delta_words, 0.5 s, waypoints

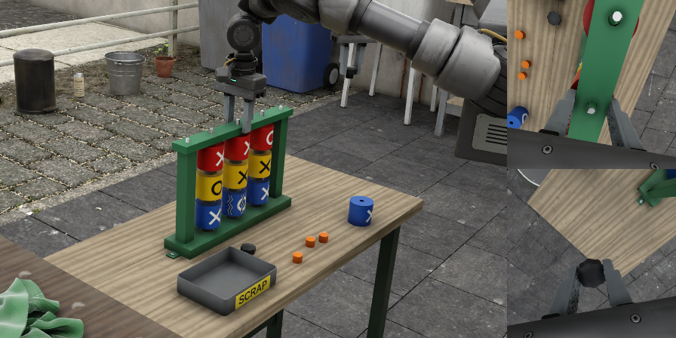R 276 455 1789, 0 100 0, -94 0 -35, 29. L -2 529 1524, 0 100 0, -79 0 62, 40. Base. Camera 783, 2 38 92, 100 -6 0

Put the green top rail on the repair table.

R right 0 close 11 L right 8 up 39 near 3 close 13 B500500500
